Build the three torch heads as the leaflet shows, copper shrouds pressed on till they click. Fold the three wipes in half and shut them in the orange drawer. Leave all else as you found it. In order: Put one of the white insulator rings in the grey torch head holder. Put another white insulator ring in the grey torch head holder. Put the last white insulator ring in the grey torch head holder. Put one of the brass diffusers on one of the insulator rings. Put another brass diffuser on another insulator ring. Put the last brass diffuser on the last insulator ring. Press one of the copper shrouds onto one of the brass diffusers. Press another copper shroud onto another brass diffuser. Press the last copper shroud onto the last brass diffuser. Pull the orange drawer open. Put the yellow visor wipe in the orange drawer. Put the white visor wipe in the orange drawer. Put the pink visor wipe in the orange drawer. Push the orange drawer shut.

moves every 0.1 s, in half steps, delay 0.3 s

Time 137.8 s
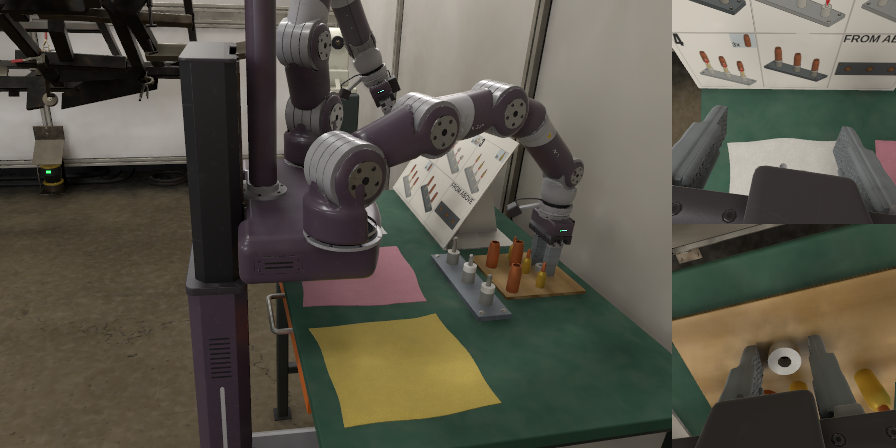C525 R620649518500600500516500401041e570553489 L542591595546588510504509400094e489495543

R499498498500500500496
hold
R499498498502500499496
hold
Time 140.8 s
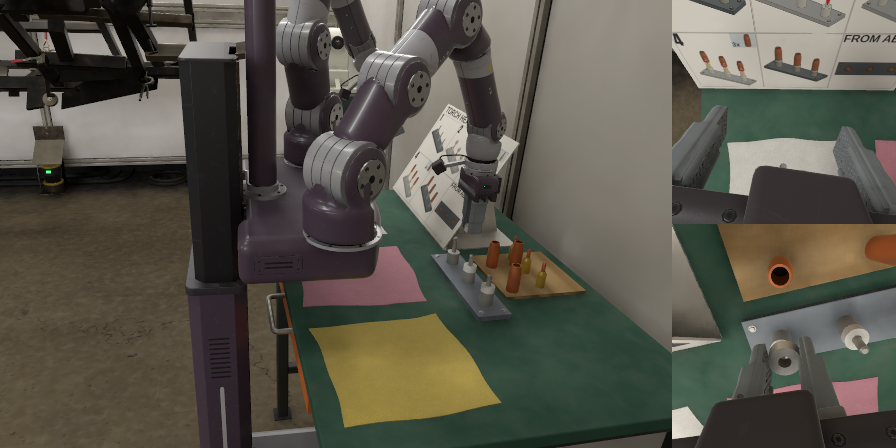C525 R575628522501600500516500401026e544516490 L542591595546588510504509400094e489495543

hold
hold
hold
R498500501
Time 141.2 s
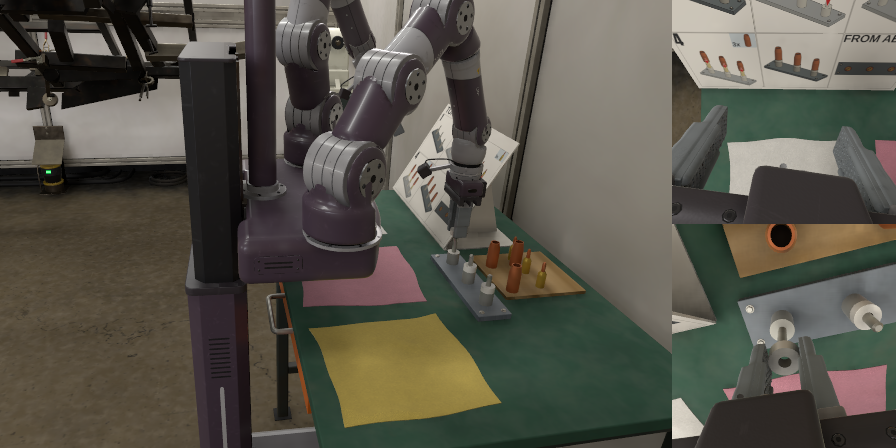C525 R570630522500600500516500401026e543516492 L542591595546588510504509400094e489495543

R500504503
R500506503
R500504500
R499504498
R498506497
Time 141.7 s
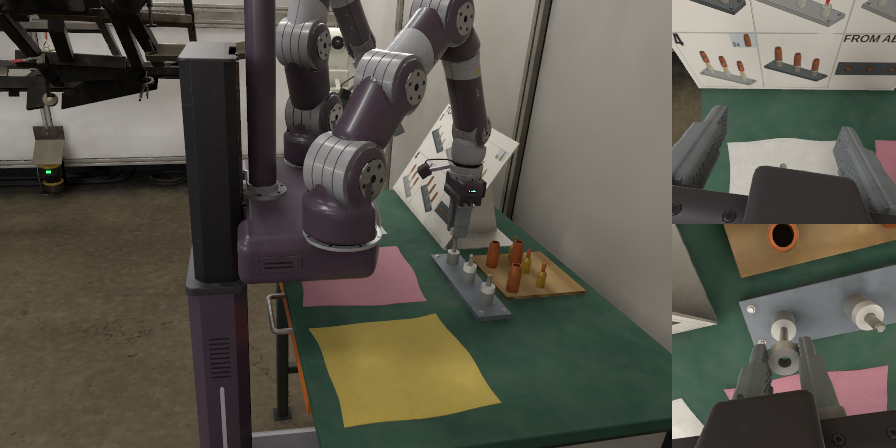C525 R570631522500600500516500401026e543517492 L542591595546588510504509400094e489495543

R498506497
R499506496
R500508497
R499510498
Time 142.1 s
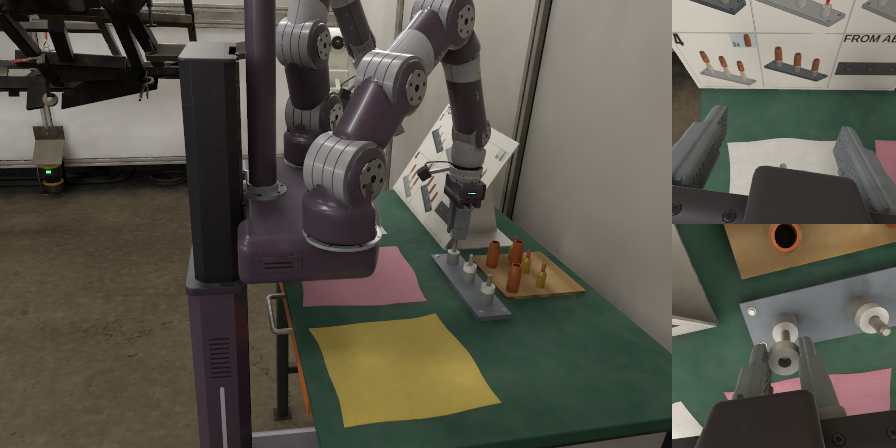C525 R570632523500600500516500401026e543518493 L542591595546588510504509400094e489495543

R499510498
R499510498
R499510498
R499510498
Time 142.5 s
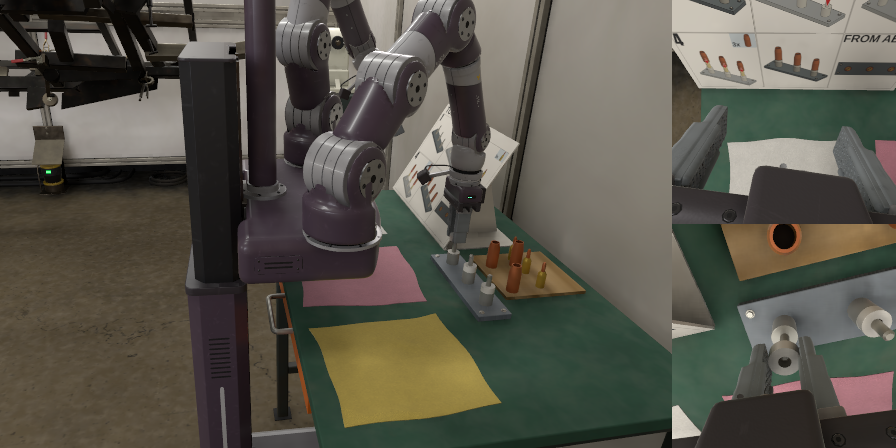C525 R570634523500600500516500401026e544519493 L542591595546588510504509400094e489495543

R499510498
R499510498
R499510498
R499510498
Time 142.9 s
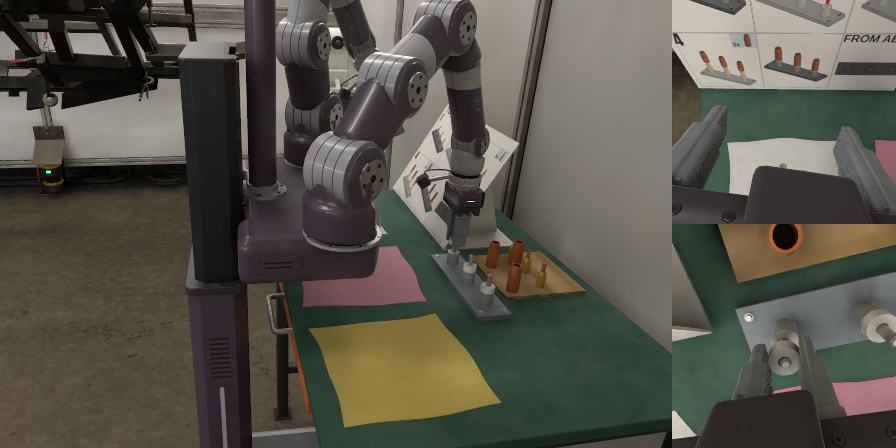C525 R570637523500600500516500401026e545521494 L542591595546588510504509400094e489495543

R499508498
R499508498
R499506498
R499504498
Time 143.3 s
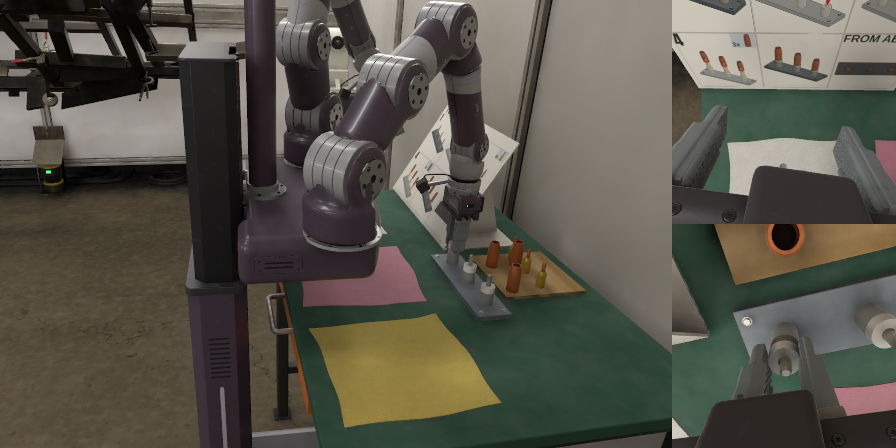C525 R570639523500600500516500401026e546522495 L542591595546588510504509400094e489495543

R499504498
hold
hold
hold
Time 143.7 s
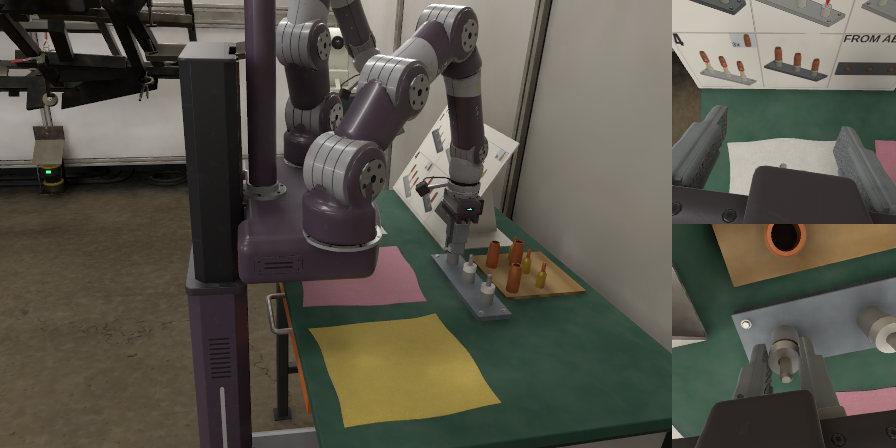C525 R570641523500600500516500401026e546524496 L542591595546588510504509400094e489495543

R499500498500500500510
hold
hold
hold
hold
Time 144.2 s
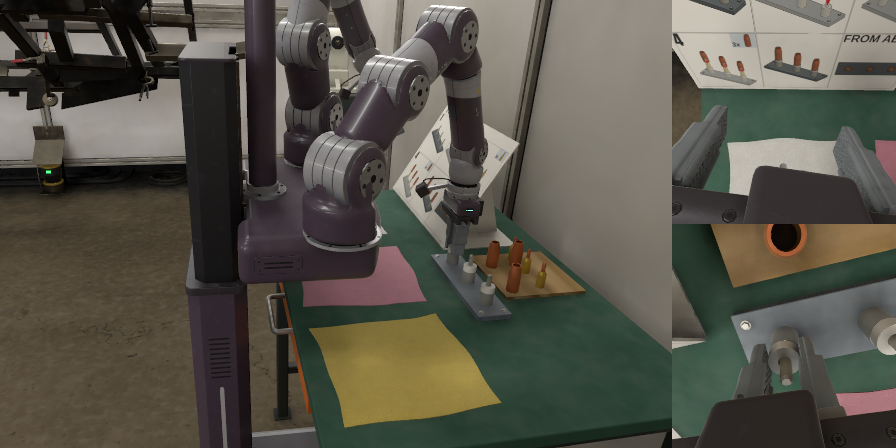C525 R570641523500600500516500401028e547524496 L542591595546588510504509400094e489495543

hold
R498478497
R498456497
R502436496
R511432492500498500500
R532450480501488502500
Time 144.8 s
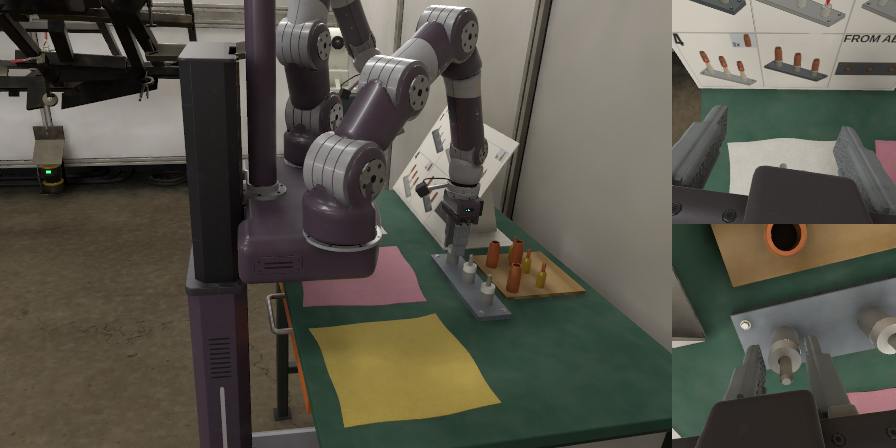C525 R570640523500600500516500401036e546523496 L542591595546588510504509400094e489495543

R555474467501478502500
R570490461500472500500
R575498457499470498500
R577502456499470498500
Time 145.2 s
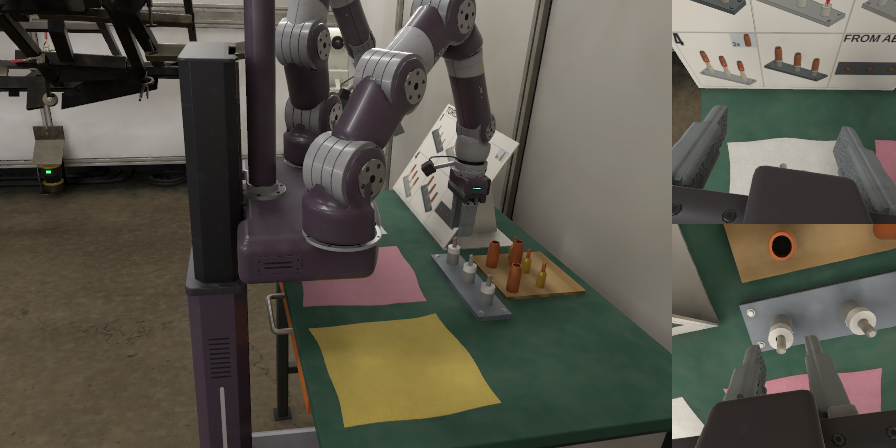C525 R573628521500600501519501402036e544516490 L542591595546588510504509400094e489495543

R577500456500470500500
R577500456500470500500
R577500456499470498500
R575506457499472498500
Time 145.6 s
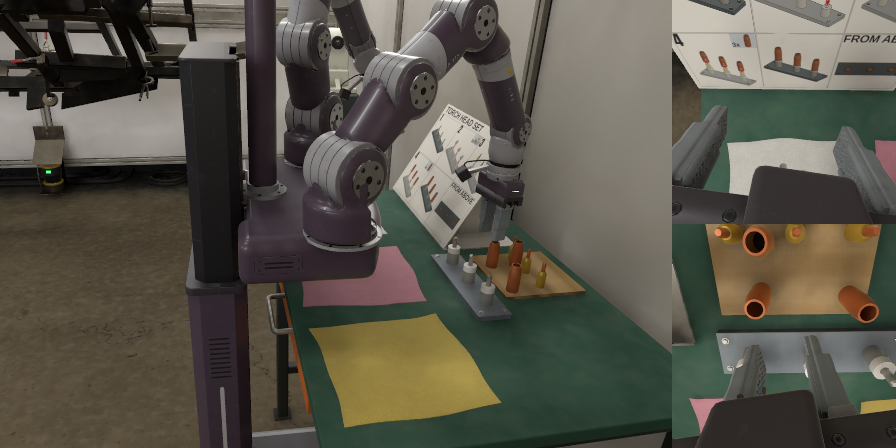C525 R587627514500600501537501407036e552518484 L542591595546588510504509400094e489495543

R567514460500476497500
R548522471500486497500
R529526482
R513518491
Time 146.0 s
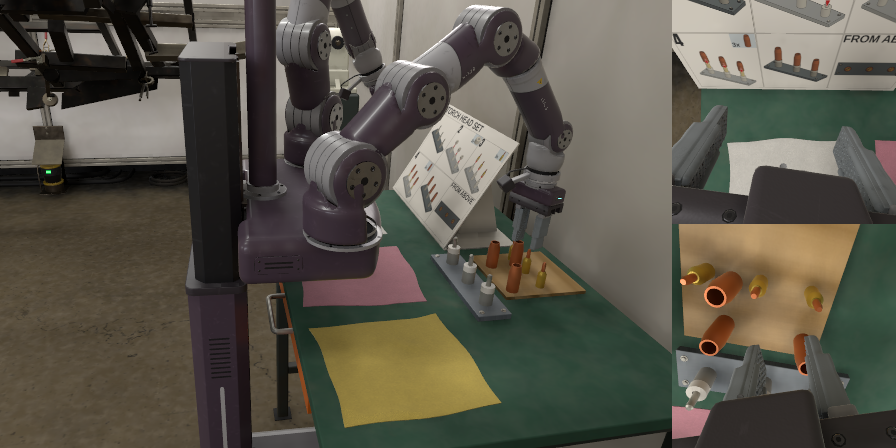C525 R605627504499600500558501418036e560524479 L542591595546588510504509400094e489495543

hold
hold
hold
hold
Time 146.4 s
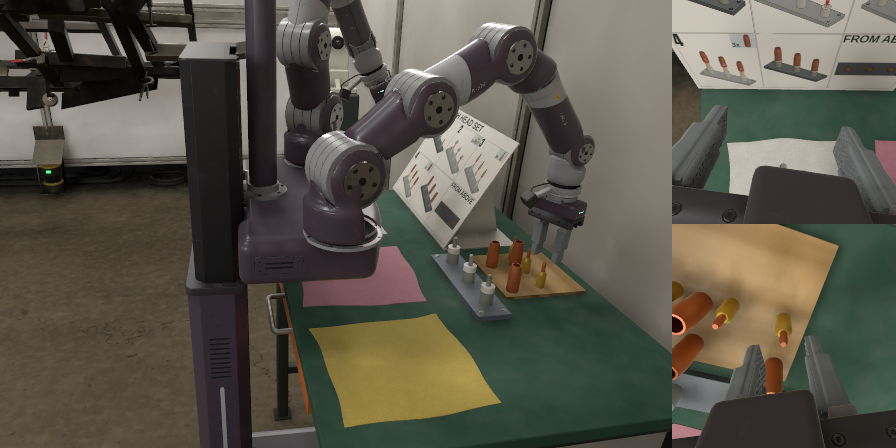C525 R613632500499600500563501422036e565529477 L542591595546588510504509400094e489495543

R498508501
R500520503500498500500
R498534501
R498542501
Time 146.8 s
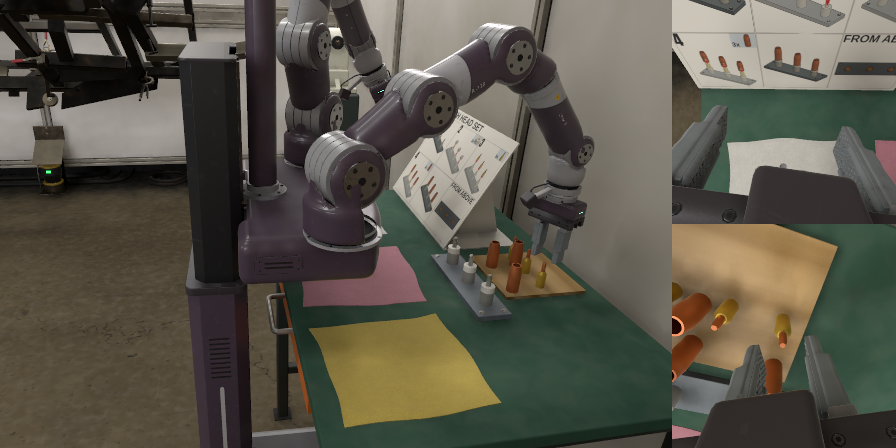C525 R613632500500600500563500422036e565529477 L542591595546588510504509400094e489495543

R497546500
R499544498
R498536497
R499524498
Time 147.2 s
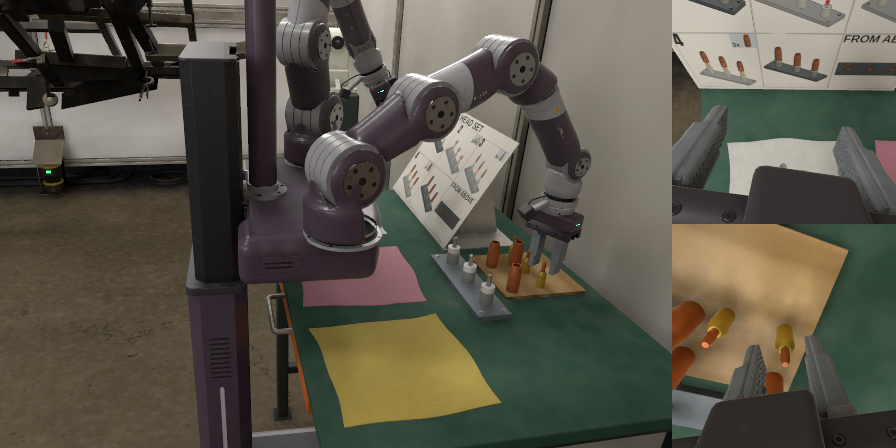C525 R613640500500600500563500423036e568534479 L542591595546588510504509400094e489495543

R497510500
R499502498
R499498498
hold
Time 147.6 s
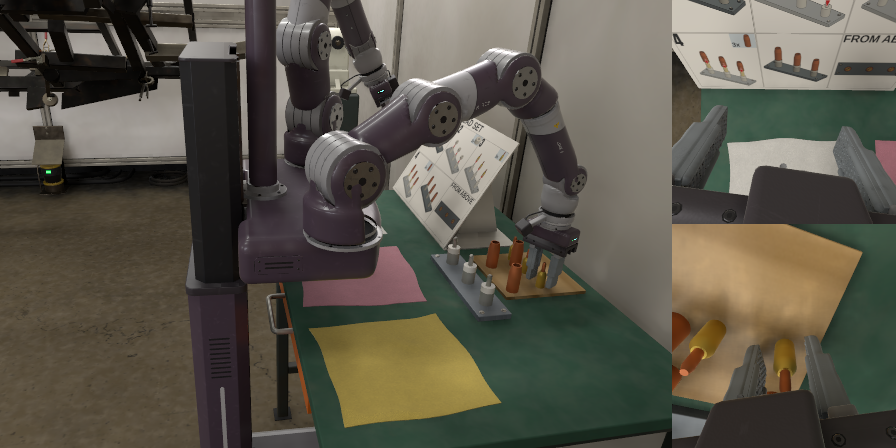C525 R613647500500600500563500423036e570539480 L542591595546588510504509400094e489495543

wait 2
R499498498500500500495
hold
R499498498500500500495
hold
R497498500500500500495
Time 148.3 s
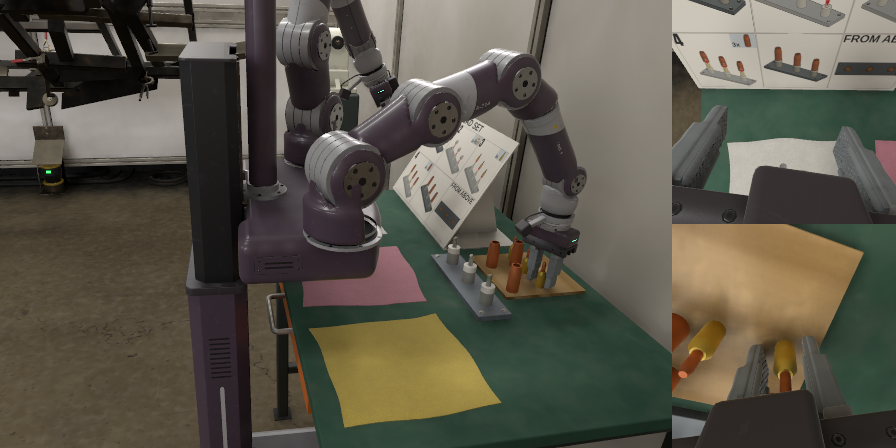C525 R613647500500600500563500423032e570539480 L542591595546588510504509400094e489495543

hold
R499498498500500500495
hold
R499498498500500500495
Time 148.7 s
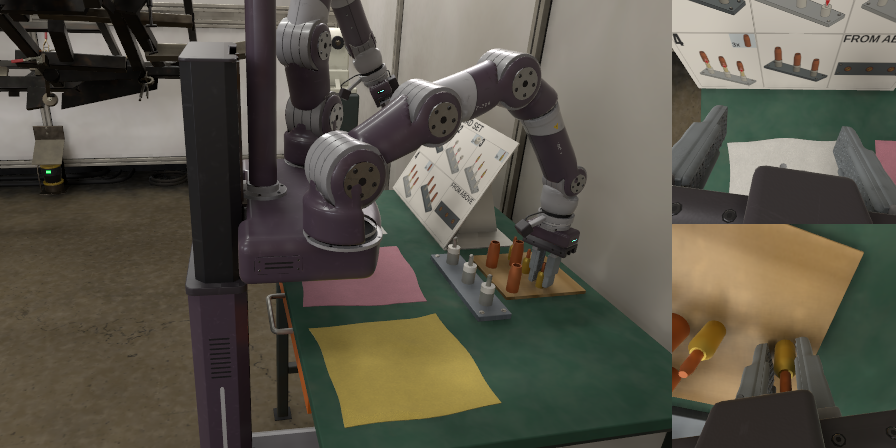C525 R613647500500600500563500423022e570539480 L542591595546588510504509400094e489495543

hold
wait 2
R499480498
R499458498
R499436498
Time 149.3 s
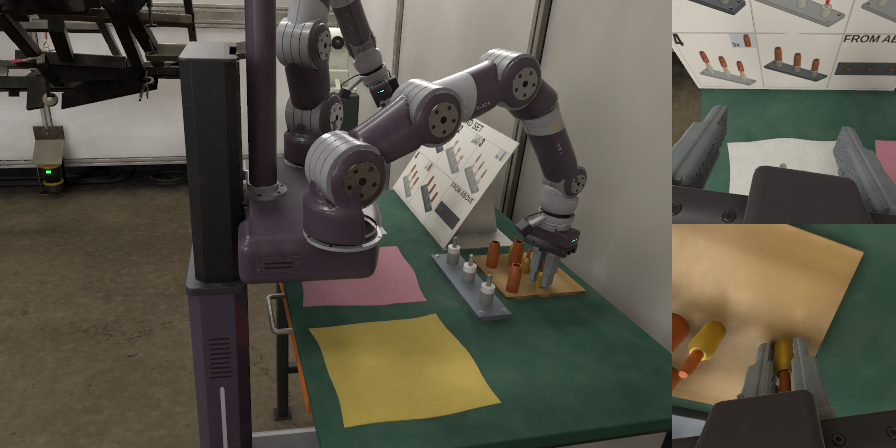C525 R613647500500600500563500423017e570539480 L542591595546588510504509400094e489495543

R496422498
R492420496500502500500
R483430490
R463456479500500500500
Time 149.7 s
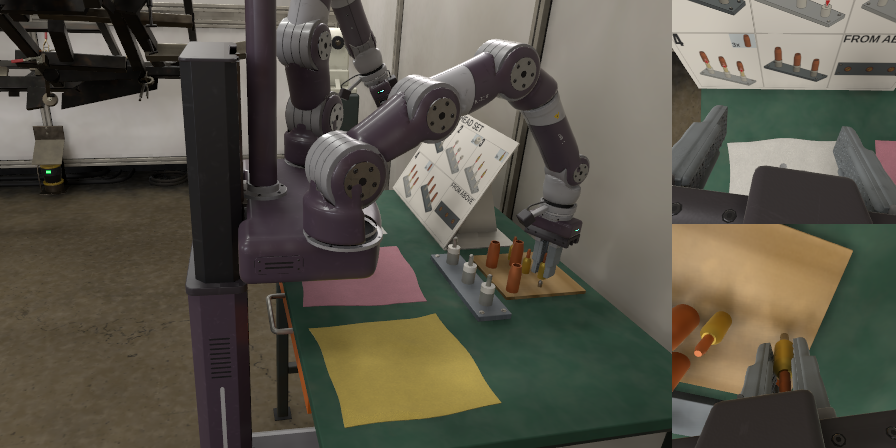C525 R613640500500600500563500423017e568534479 L542591595546588510504509400094e489495543

R443480467
R427494458
R424498458
R424500458
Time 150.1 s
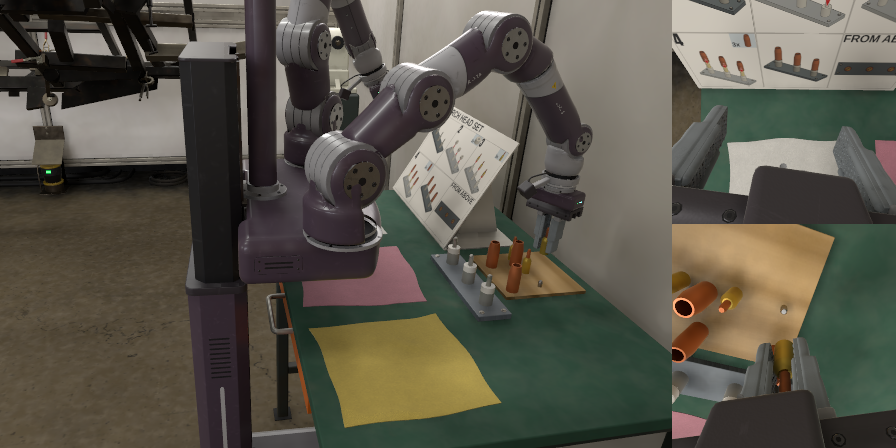C525 R611627499500600500563500422017e562523476 L542591595546588510504509400094e489495543

R426500457
R426502457
R430504459
R444510469
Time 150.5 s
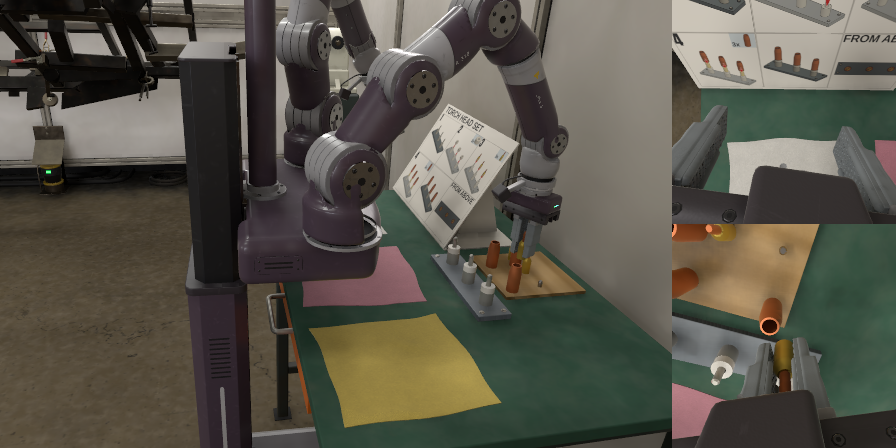C525 R594626490501600500563500422017e554514471 L542591595546588510504509400094e489495543

R463516479
R483512490
hold
hold
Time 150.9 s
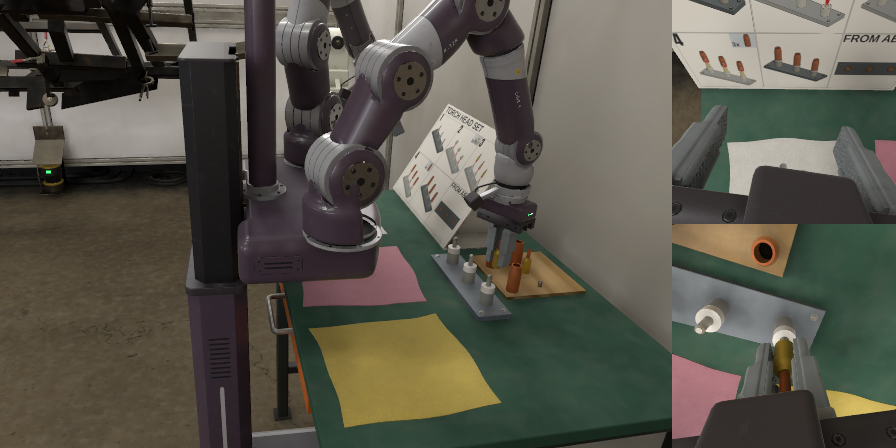C525 R580627482501600500563500422017e548509468 L542591595546588510504509400094e489495543

hold
hold
R499500498
R502504499
